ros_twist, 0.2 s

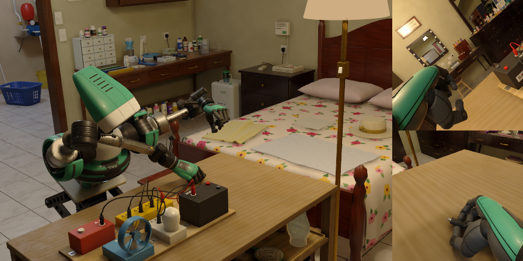R 481 201 -3, -17 52 -84, 94 34 1, 3, tips 18 36 106, 18 63 108, 6 43 74, -9 40 66, -21 39 60. L 603 223 228, 52 -18 -84, -78 30 -55, 11, tips 18 -28 106, 17 -65 108, 7 -43 74, -10 -40 66, -22 -39 60. Camera 1810 -1114 815, -67 67 -31, 72 69 -5

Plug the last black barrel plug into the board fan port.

right_twist: {linear: {x: 0.000, y: 0.000, z: 0.000}, angular: {x: 0.00, y: 0.00, z: 0.00}}
right_gripper: {position: 0.000}
right_thumb: {thumb_x: 0.004, thumb_y: 0.017, thumb_z: -0.015}
right_index: {index_x: 0.007, index_y: -0.037, index_z: -0.016}
right_middle: {middle_x: 0.001, middle_y: 0.000, middle_z: -0.006}
right_ring: {ring_x: -0.005, ring_y: 0.000, ring_z: -0.006}
right_little: {little_x: 0.003, little_y: 0.000, little_z: -0.007}
left_twist: {linear: {x: 0.000, y: 0.000, z: 0.000}, angular: {x: 0.00, y: 0.00, z: 0.00}}
left_gripper: {position: 0.011}
left_thumb: {thumb_x: 0.000, thumb_y: 0.000, thumb_z: 0.000}
left_index: {index_x: 0.000, index_y: 0.000, index_z: 0.000}
left_middle: {middle_x: 0.000, middle_y: 0.000, middle_z: 0.000}
left_ring: {ring_x: 0.000, ring_y: 0.000, ring_z: 0.000}
left_little: {little_x: 0.000, little_y: 0.000, little_z: 0.000}
